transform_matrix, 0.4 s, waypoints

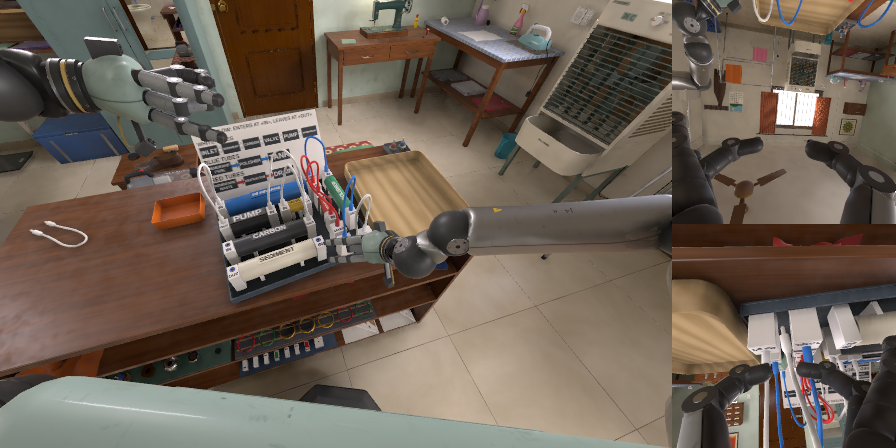R 528 -28 931, 63 35 -69, -45 89 3, 24, tips 0 -22 129, 23 103 129, 0 20 131, -23 103 129. L 506 228 1314, 48 -86 -18, 87 49 -2, 42, tips 0 31 129, 23 -102 129, 0 -29 131, -23 -98 133. Base. Head 6 50. Camera 130 9 1475, 63 6 -77, 10 -100 0
right matrix: -0.627 -0.454 0.633 0.528 -0.295 0.890 0.347 -0.028 -0.721 0.031 -0.692 0.931; gripper: 0.024; thumb: 0.000 -0.022 0.129; index: 0.023 0.103 0.129; middle: 0.000 0.020 0.131; ring: -0.023 0.103 0.129
left matrix: -0.100 0.872 0.479 0.506 0.148 0.489 -0.860 0.228 -0.984 -0.015 -0.178 1.314; gripper: 0.042; thumb: 0.000 0.031 0.129; index: 0.023 -0.102 0.129; middle: 0.000 -0.029 0.131; ring: -0.023 -0.098 0.133
base: 0.000 0.000 0.000
head: 0.098 0.881

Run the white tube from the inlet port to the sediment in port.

right matrix: -0.625 -0.455 0.634 0.534 -0.297 0.890 0.346 -0.024 -0.722 0.028 -0.691 0.931; index: 0.023 0.102 0.129; middle: 0.000 0.021 0.131
left matrix: -0.100 0.872 0.479 0.505 0.148 0.489 -0.860 0.227 -0.984 -0.015 -0.178 1.314; index: 0.023 -0.103 0.129; middle: 0.000 -0.029 0.130; ring: -0.023 -0.102 0.129
